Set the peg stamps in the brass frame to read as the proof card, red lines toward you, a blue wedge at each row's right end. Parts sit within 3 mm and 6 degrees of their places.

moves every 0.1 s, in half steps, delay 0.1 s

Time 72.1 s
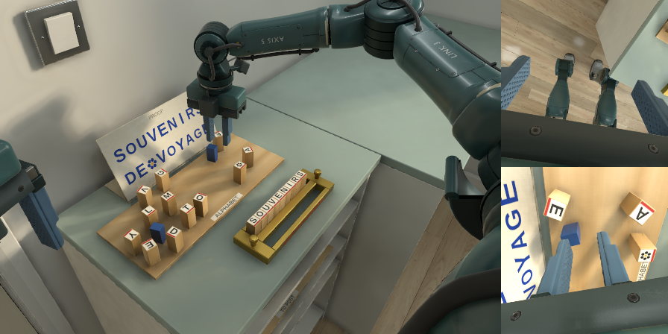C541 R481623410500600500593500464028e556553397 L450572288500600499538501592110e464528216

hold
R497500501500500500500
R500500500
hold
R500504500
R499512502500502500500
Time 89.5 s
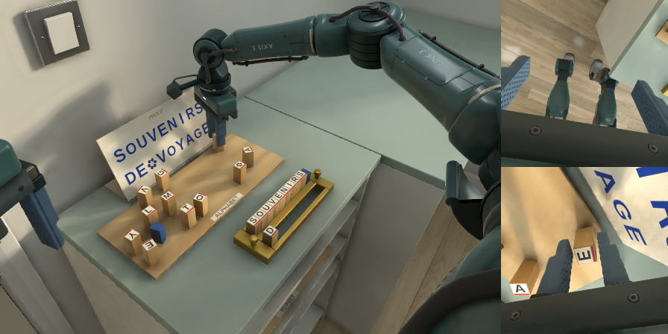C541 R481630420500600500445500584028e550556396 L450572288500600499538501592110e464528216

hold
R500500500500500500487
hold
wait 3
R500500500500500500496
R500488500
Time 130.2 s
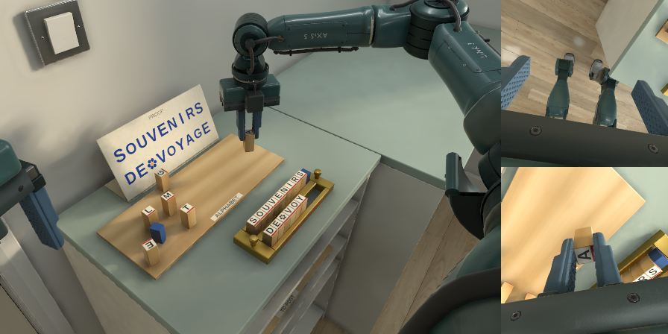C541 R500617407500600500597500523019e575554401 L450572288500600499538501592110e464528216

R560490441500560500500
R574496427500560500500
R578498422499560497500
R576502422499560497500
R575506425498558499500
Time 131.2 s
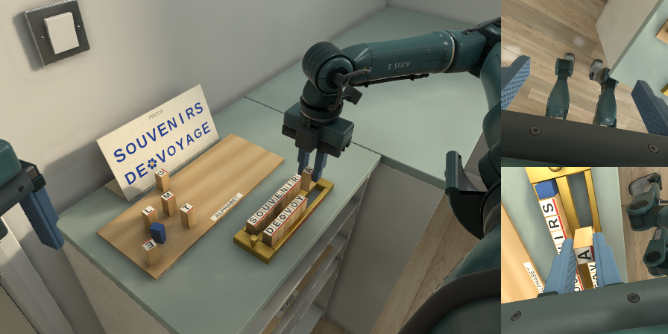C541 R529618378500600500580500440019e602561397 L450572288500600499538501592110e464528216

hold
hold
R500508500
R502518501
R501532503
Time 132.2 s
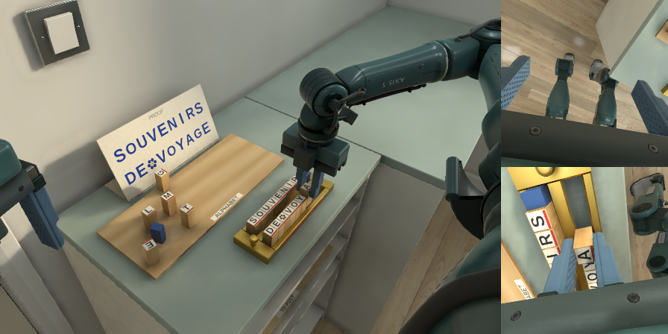C541 R529629378500600500580500440019e602562397 L450572288500600499538501592110e464528216

R497516497
R498508499
hold
R498502499
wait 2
R500500500500500500510
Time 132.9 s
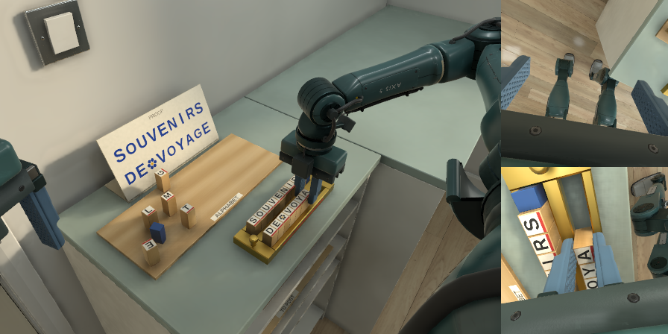C541 R529632378500600500580500440019e600562397 L450572288500600499538501592110e464528216

R500500500500500500509
hold
hold
R500496500
R500478500
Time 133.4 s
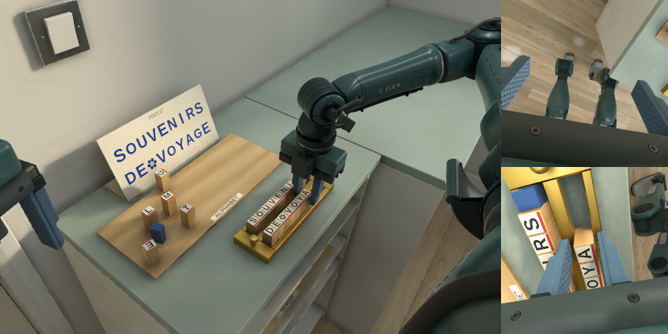C541 R528632378500600500580500440028e600562397 L450572288500600499538501592110e464528216

R496458500500498500500
R480458501500488500500
R459472506500476500500
R423486512500454500500
R394492514500434500500
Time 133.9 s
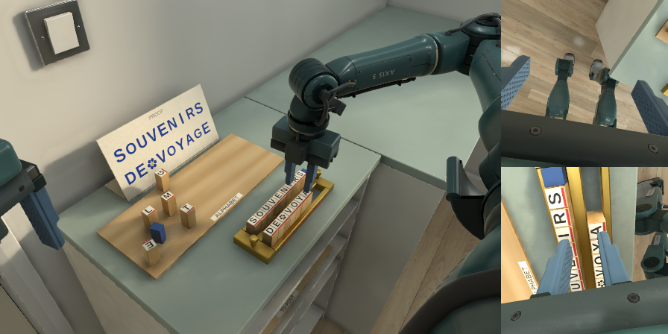C541 R522624379500600500587500451028e597561398 L450572288500600499538501592110e464528216

R379496515500424500500
R377498516499424502500e383478499
R376498518499424502500
R376498518499426502500
R377500516499424502500
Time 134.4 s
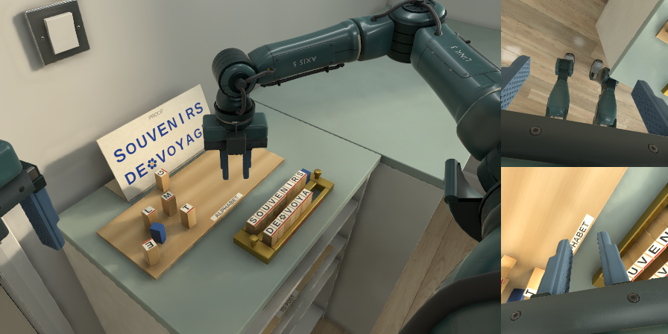C541 R490623382501600500599499517028e566556400 L450572288500600499538501592110e464529216

R379500517499424502500
R380500517501426503500
R392500515501434503500
R419500512502450501500
R448500508502466501500
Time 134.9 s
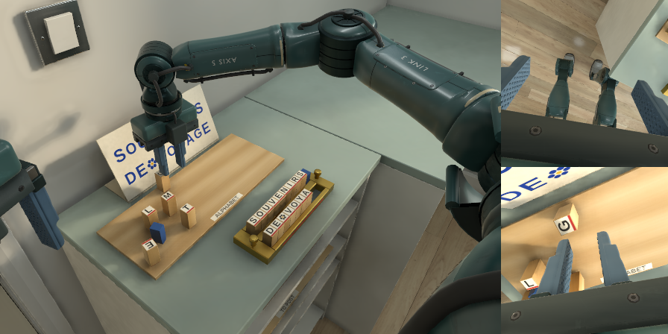C541 R460623386500600499568500573028e537557389 L450572288500600499538501592110e464528216

R474500505
R492502504499496502500
R499502502
hold
R500500500502500501500
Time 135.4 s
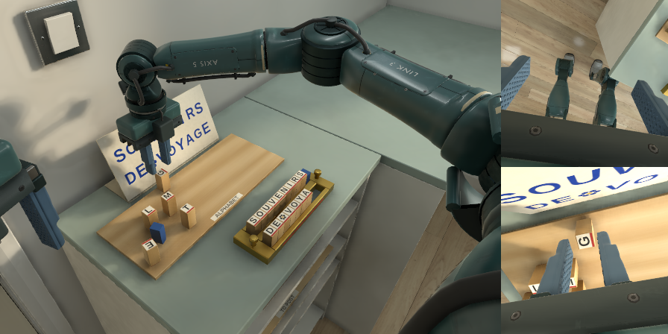C541 R455623387500600499560500580028e530559385 L450572288500600499538501592110e464528216

R502508501
R502518501500502500500
R502526501
R500528500
R498524499
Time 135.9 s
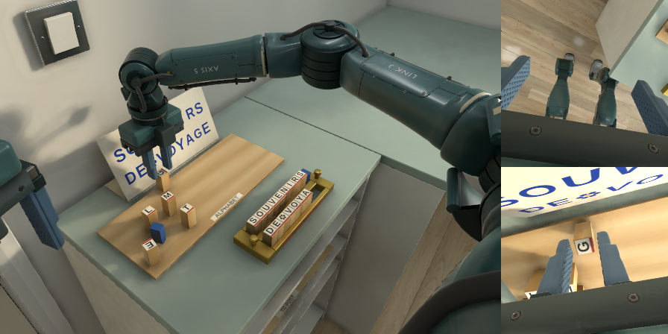C541 R455627387500600500561500579028e530560385 L450572288500600499538501592110e464529216

R500516500
R500506500
hold
R500500500
hold
R500500500500500500487
hold
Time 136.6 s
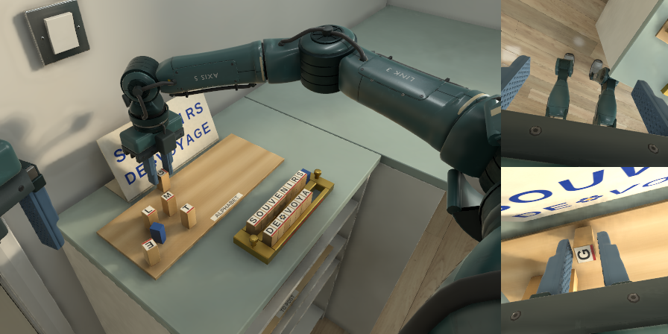C541 R455630387500600500561500579028e530562385 L450572288500600499538501592110e464529216

hold
hold
R500496500
R500478500500500500496e500482500
R500454500500502500500
R500442500500510500500
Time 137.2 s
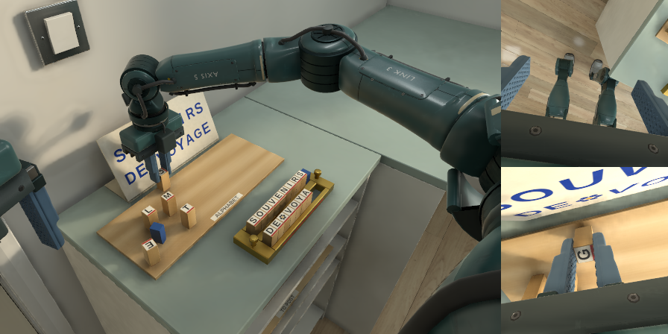C541 R455628387500600500561500579019e530561385 L450572288500600499538501592110e464528216

R503444499500520500500
R520458499501538498500
R544472497501556498500
R581486496500564500500
R612494493500564500500
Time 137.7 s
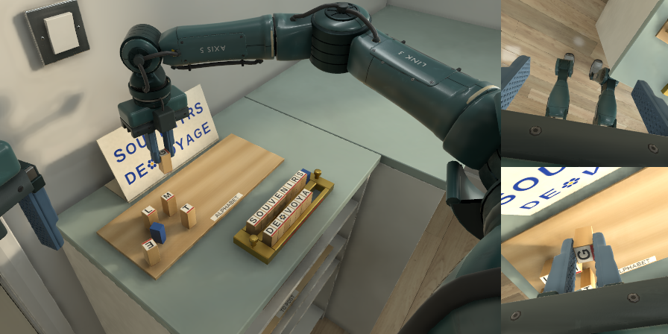C541 R460616386500600501580499560019e535554388 L450572288500600499538501592110e464528216

R629498492498564499500
R631500491499564497500
R629502491499564497500e620502528
R631502491499564497500e622506518
R631500491499564497500
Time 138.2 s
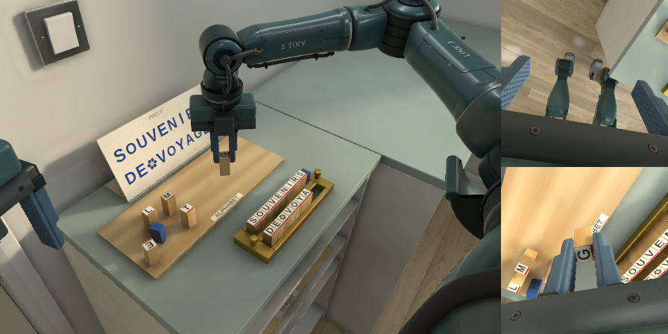C541 R491615385500600501600500506019e566553400 L450572288500600499538501592110e464528216

R629502491499564497500
R623506490501562498500
R614508493501556498500
R588512494499544497500
R556516498498528499500
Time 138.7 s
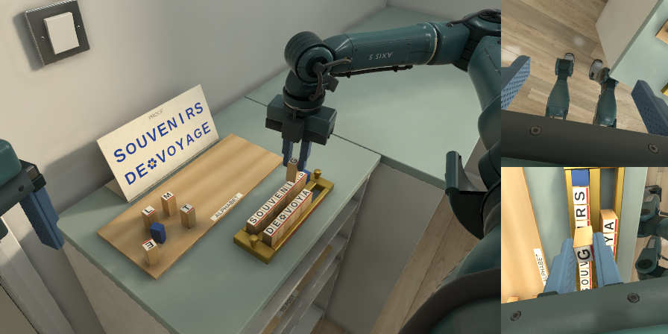C541 R524616383500600500587500451019e599560398 L450572288500600499538501592110e464528216

R526512499501514498500
hold
hold
hold
R501508503
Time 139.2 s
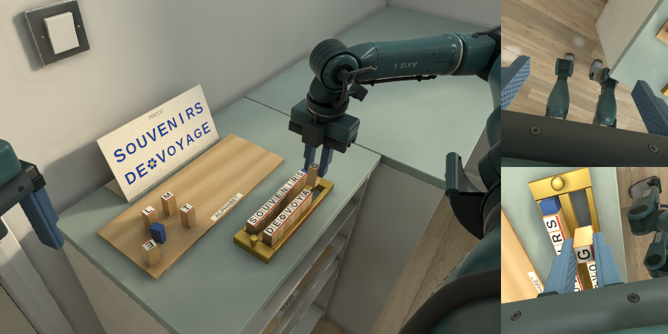C541 R532618382501600500580500440019e607562395 L450572288500600499538501592110e464528216

R501518503499498502500
R501532503
R500540500
R498542499
R499538497
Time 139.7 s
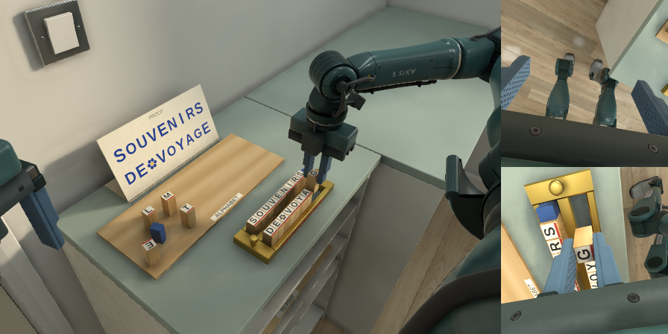C541 R532624383500600500580500440019e607563395 L450572288500600499538501592110e464528216

R497532497
R497524497500500500505
R496516499
R498508499
hold
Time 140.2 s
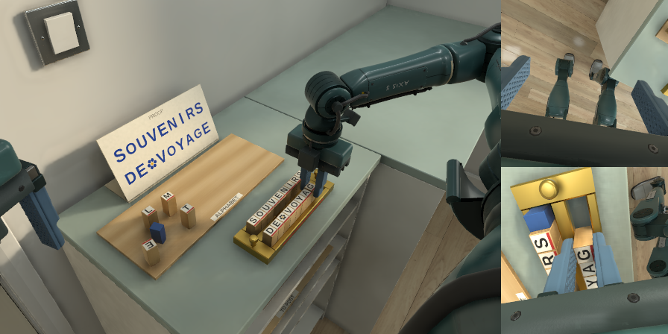C541 R532631382500600500580499440019e605563396 L450572288500600499538501592110e464528216

R500502500
hold
hold
R498502499500500500510
R498502499500500500509
hold
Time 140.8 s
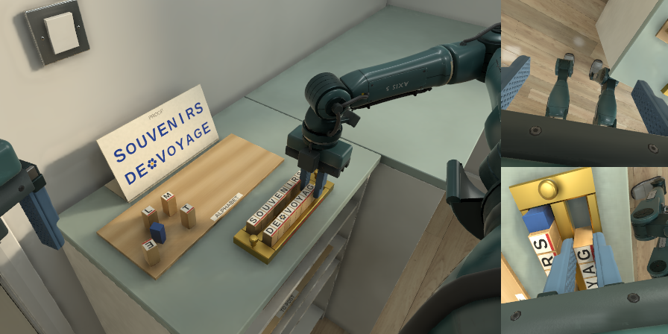C541 R531632382500600500580500440023e605563396 L450572288500600499538501592110e464528216

hold
R502488501
R500466500
R493456497500508500500
R482464491500524500500
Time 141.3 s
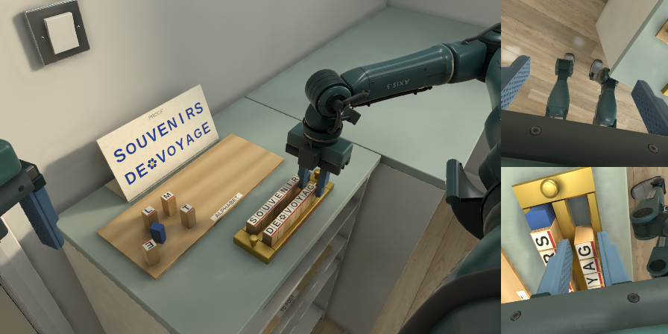C541 R531629382500600500580500440028e605563396 L450572288500600499538501592110e464528216

R463478480501548498500
R440488467501578498500
R424494459500596500500e404474522 Le500500500
R420498457502604501500e396472515
R422498458503604499500e398476509
